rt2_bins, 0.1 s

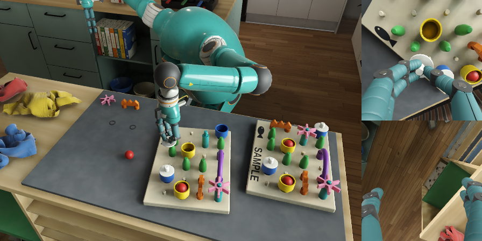R 364 -377 1057, 0 1 -100, 32 95 1, 126, tips 0 -75 146, 12 74 147, -12 74 147. L 459 460 992, 0 -3 -100, 2 100 -3, 2, tips 0 10 144, 12 -8 146, -12 -10 147. Base. Camera 820 1060 1661, -43 -63 -65, -82 57 -2

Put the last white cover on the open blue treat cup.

0 128 128 128 128 128 128 0 128 128 128 128 128 128 128 128 128 119 130 132 128 128 124 255 128 128 128 128 128 128 128 128 128 128 128 128
